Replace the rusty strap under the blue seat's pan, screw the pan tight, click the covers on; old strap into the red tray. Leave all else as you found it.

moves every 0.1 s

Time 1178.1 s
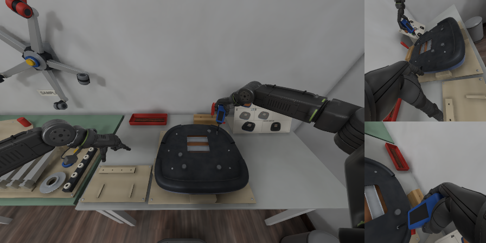C542 R550600376498600505453495588035t495513602i518556604m505565605r488566602l477557592e602548291 L433609320500600500415500447060t513510603i513412604m505463563r491466556l482467550e371561249 E500542

R502497497499490501500
R502497496500485501500
R501497496500483500500t526526496i498492498r501497499
R501498496500482500500
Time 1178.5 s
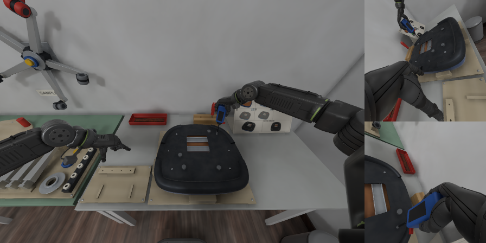C542 R550600375497600504439495579037t501513603i518559605m504565606r487565602l477557592e602550290 L432609320500600500415500447060t513510603i513412604m505463563r491466556l482467550e371561247 E500542

R501497496500482500500
R501497496500482501500i499488497m499488497r501499500
R500497496500481501500
R500497496500481501500
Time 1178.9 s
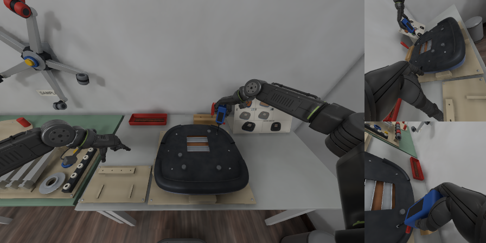C542 R551600374497600503422496562038t511513605i518561606m503565606r487563602l477557592e600553291 L433609320500600500415500447060t513510603i513412604m505463563r491466556l482467550e371561247 E500542

R501497496500481501500t510524494i499486496r502500500
R501496496500483500500t507524494m500491497
R501495497500485500500t502524494r501497500
R501495497500486500500t499524494
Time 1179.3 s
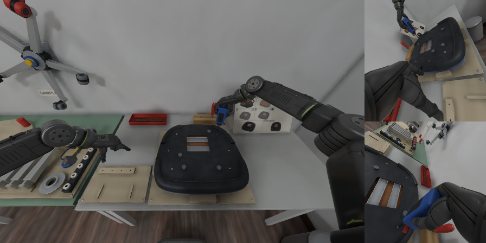C542 R551599373496600502410496544037t516512605i517561605m503562605r489563602l477557592e597556294 L433609320500600500415500447060t513510603i513412604m505463563r491466556l482467550e371561247 E500542

R502494497500486500500t495524494m501493498r501497500e488499508
R502496497500486500500t493524494e487498509
R502496498500486500500t493524494r501497499
R501495498500488500500t494524494i500487497
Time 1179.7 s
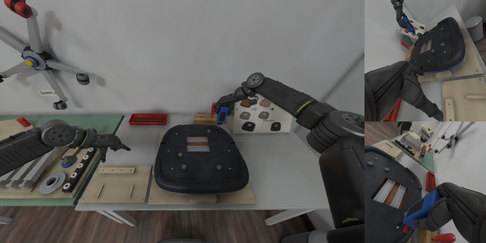C542 R552598373496600501404496528037t510512604i517561605m503563606r489564602l477557592e594555296 L433609320500600500415500447060t513510603i513412604m505463563r491466556l482467550e371561248 E500542

R501494498500490500500
R501491497t497524494r501496499
R501486498
R500480500500505500500t498524494i500489497
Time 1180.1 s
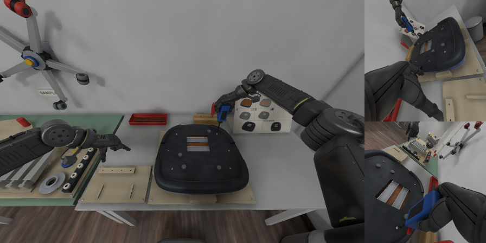C542 R552596373496600500402496520037t505512604i517560605m503564606r490566602l477557592e592554298 L433609320500600500415500447060t513510603i513412604m505463563r491466556l482467550e371561247 E500542

R498476502500513500500
R495478505501519500500
R492484509501522500500
R489491512501524501500t501523495r500495499
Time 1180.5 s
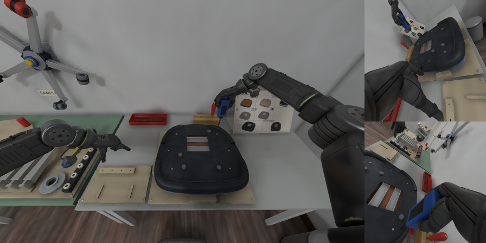C542 R550589375496600501407496537037t503513603i517560605m503564606r490566602l477557592e594551296 L433609320500600500415500447060t513510603i513412604m505463563r491466556l482467550e371561248 E500542

R488496515501524501500e498492500
R487498515501525501500e496490502
R487499516501525501500
R487499515501525501500
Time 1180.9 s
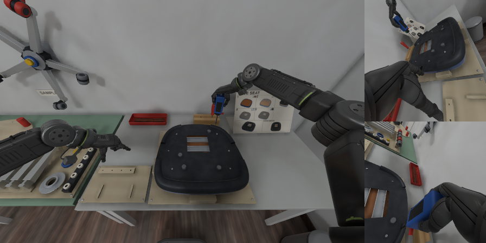C542 R546588381496600503422495563037t503513603i517560605m503564606r490566602l477557592e593548297 L433609320500600500415500447060t513510603i513412604m505463563r491466556l482467550e371561247 E500542

R487499515501524501500
R487500516501524501500
R488500516501524500500
R487500516501525500500
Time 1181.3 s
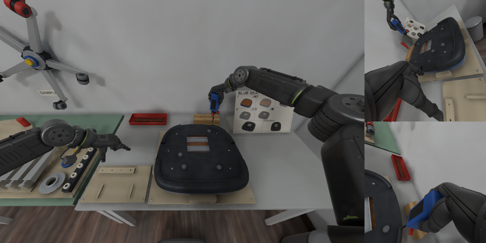C542 R542589387496600504443494582037t503513603i517560605m503564606r490566602l477557592e589545299 L433609320500600500415500447060t513510603i513412604m505463563r491466556l482467550e371561247 E500542

R487499516501525500500
R487498516501525501500e474486510
R488499516501524500500
R488499515502523500500
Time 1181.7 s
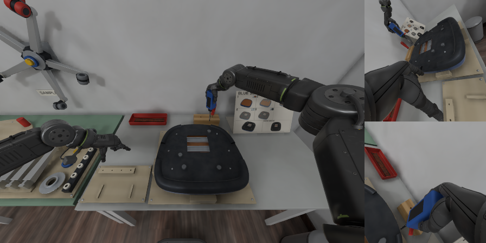C542 R537589393496600505469494595037t502513603i517560605m503564606r490566602l477557592e581541302 L433609320500600500415500447060t513510603i513412604m505463563r491466556l482467550e371561247 E500542

R489499513501521500500
R493498509501515500500
R497498504
hold
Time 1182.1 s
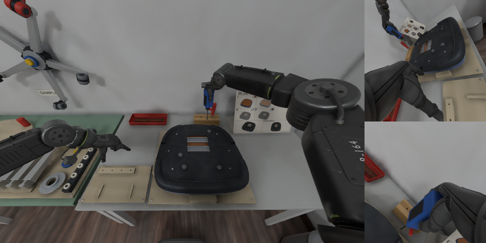C542 R535589397497600506488493599037t502513603i517560605m503564606r490566602l477557592e574539304 L433609320500600500415500447060t513510603i513412604m505463563r491466556l482467550e371561247 E500542

hold
hold
Rt500523495m501491497r500496500
hold
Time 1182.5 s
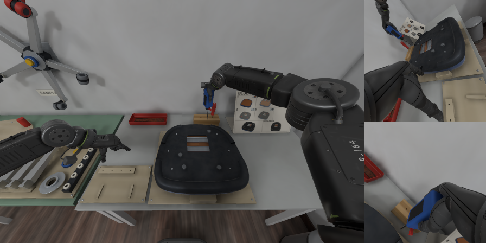C542 R534589397498600507489493599037t502513603i517560605m504564606r490567602l477557592e574539304 L433609320500600500415500447060t513510603i513412604m505463563r491466556l482467550e371561247 E500542

hold
R501499497
hold
hold
